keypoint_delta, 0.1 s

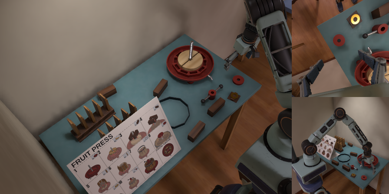R 391 1039 912, -4 99 12, -86 3 -51, 128. Base. Camera 1919, -5 82 57, 100 7 0

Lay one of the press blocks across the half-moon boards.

R486502480461496524543505475 B500500500
